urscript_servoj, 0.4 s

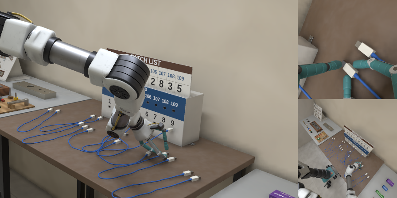R joints 71 66 -120 110 0 -47 -74, 607 -357 19, 70 -9 -71, -70 9 -70, 23, tips 0 -18 199, 16 9 200, -16 9 199. Torso joints 454. Base. Camera -512 -1253 646, 72 64 -28, 68 -73 7
servoj([1.2450, 1.1604, -2.0860, 1.9268, 0.0002, -0.8156, -1.2839])
rq_move(221)
set_thumb([0.000, -0.018, 0.199])
set_index([0.016, 0.009, 0.200])
set_middle([-0.016, 0.009, 0.199])
set_torso([0.454])
set_base([0.000, 0.000, 0.0000])

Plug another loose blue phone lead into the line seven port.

servoj([1.2387, 1.1553, -2.0849, 1.9181, -0.0049, -0.8122, -1.2782])
rq_move(228)
set_thumb([0.000, -0.015, 0.199])
set_index([0.012, 0.007, 0.199])
set_middle([-0.012, 0.008, 0.199])
set_base([0.000, 0.000, 0.0001])
